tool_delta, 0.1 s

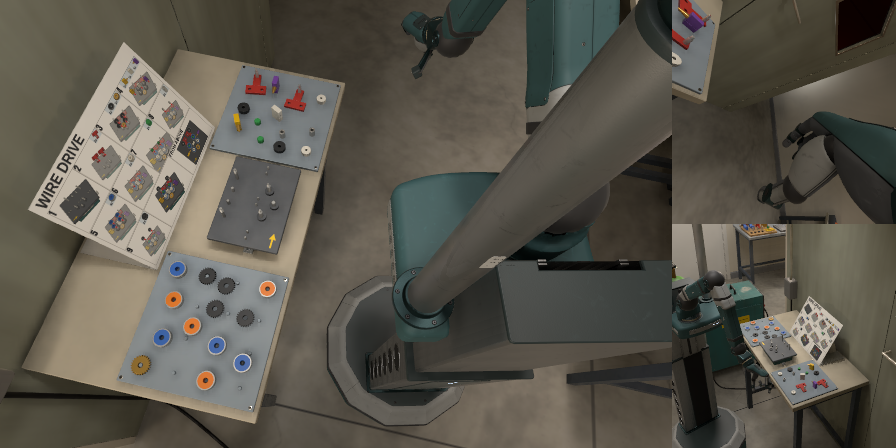R 244 776 832, 27 89 38, -56 -17 81, 45, tips 15 6 124, 16 88 125, 6 44 74. Base. Camera 1827, 4 92 39, 100 -5 0

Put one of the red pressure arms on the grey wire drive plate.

R538532478497500487499t500500500i500500500m500500500 B500500500
